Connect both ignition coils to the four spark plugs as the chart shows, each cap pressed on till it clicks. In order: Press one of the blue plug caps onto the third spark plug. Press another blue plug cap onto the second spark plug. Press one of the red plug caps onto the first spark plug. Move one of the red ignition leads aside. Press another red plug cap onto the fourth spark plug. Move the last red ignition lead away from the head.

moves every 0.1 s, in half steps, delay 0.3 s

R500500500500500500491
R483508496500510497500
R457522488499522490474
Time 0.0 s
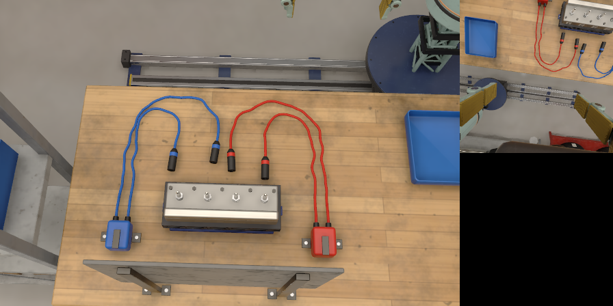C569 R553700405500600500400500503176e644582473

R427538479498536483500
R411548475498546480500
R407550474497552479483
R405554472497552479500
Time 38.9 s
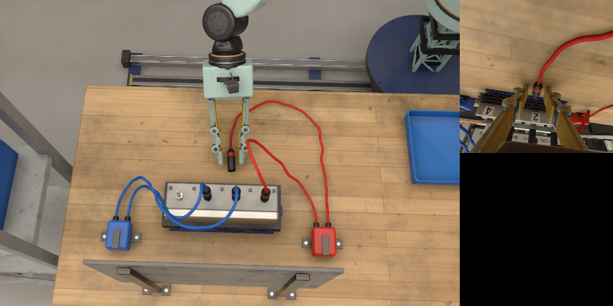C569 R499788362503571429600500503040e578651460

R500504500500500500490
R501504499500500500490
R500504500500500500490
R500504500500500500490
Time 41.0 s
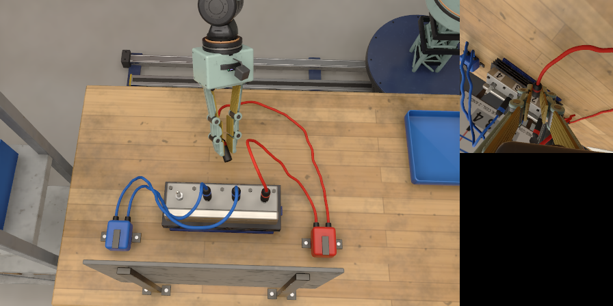C569 R495770362501576435585534541020e583642461

R465456485510448556500
R465460485510446556500
R464464481508446557500
R466468480507448556500
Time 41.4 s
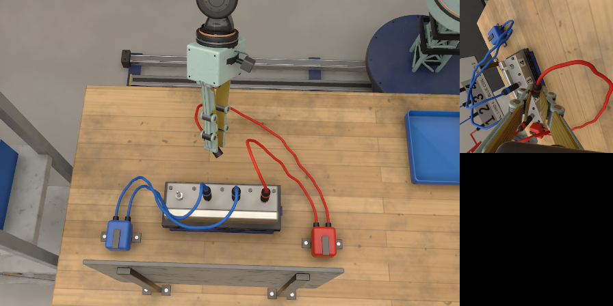C569 R489759360495579439544556570020e586638460

R466474474507448556500
R466478471508448557500
R468484467508448557500
R471488464508448557500
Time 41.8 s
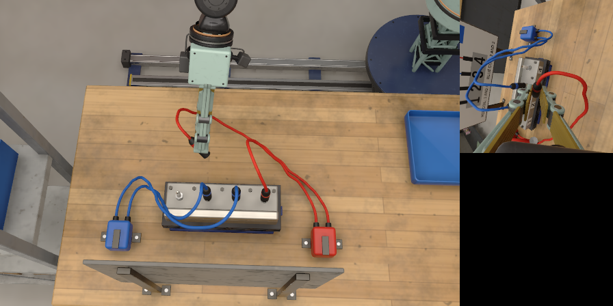C569 R482752356487580441490558581020e588637458

R472492460508446557500
R474496459508446557500
R478504455507448556500
R481508452504450553500
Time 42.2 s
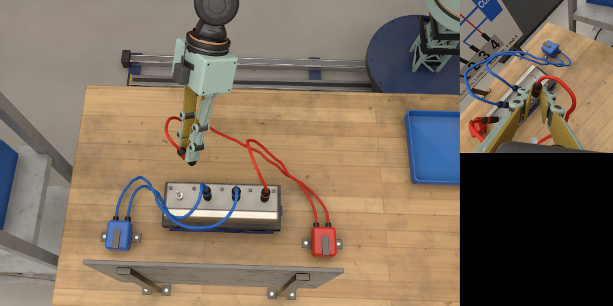C569 R475749349480577440439538570020e588639455

R488512451502464538500
R491514454500482521500
R495514464498494510500
R497510479
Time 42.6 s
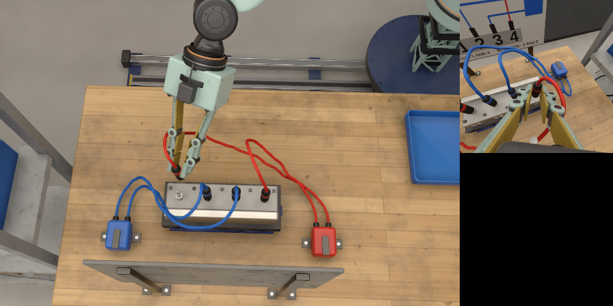C569 R471750340475573436409506542020e587644451

R499502490
hold
hold
hold
